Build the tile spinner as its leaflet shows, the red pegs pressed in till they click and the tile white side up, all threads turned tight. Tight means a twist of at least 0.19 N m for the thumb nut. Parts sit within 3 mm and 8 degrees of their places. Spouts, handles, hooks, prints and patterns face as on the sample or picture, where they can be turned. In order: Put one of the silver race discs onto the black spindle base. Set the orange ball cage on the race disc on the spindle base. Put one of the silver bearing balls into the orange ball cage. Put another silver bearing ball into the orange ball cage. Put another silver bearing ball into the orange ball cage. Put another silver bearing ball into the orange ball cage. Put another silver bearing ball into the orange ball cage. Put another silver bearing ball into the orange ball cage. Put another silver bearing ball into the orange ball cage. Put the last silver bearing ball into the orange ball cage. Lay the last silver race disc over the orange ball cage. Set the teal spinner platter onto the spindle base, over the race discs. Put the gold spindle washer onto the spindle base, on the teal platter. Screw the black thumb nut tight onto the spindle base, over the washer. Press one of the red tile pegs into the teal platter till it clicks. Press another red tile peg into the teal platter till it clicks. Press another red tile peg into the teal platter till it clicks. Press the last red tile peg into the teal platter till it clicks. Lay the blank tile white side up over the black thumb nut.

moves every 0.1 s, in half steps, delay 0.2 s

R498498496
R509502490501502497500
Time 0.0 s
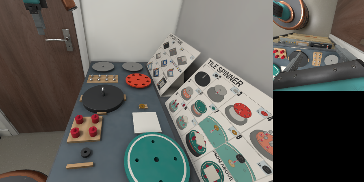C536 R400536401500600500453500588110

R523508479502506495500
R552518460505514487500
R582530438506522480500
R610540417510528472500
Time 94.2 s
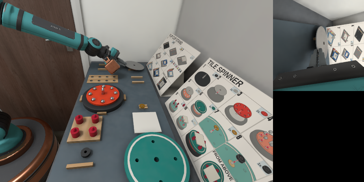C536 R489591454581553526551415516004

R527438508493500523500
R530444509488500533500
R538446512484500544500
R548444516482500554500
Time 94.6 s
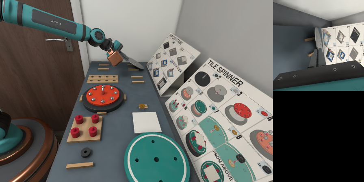C536 R494581455574563523560422519003

R561444519483500560500
R569450522481500561500
R569460524482500558500
R569470522484500553500
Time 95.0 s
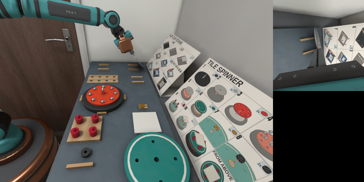C536 R503571458547587515583450526002

R558480518488500542500
R546488510490500533500
R527492506493500518500
hold
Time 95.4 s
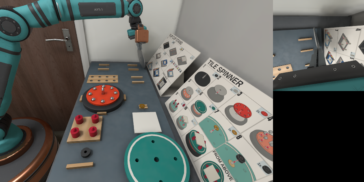C536 R513567461520598507593479530002

hold
hold
hold
R499498498500502500509
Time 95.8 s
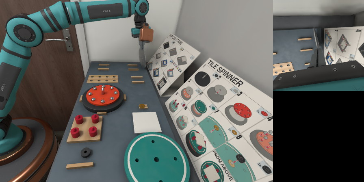C536 R515567462516599505594483530002

R499500498500502500509
R502510499499500498509
R502520499499500498509
R504530500499500498509
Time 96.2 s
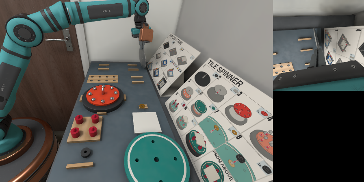C536 R515567462516599505594483530003

R506536499500500500509
R507532501498500501509
R503520501500500500509
R501512502500500500509
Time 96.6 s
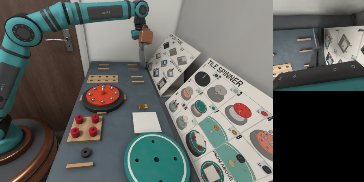C536 R515570462516599505594483530003

R500508500500500500509
R500508500500500500509
R500508500500500500490
hold
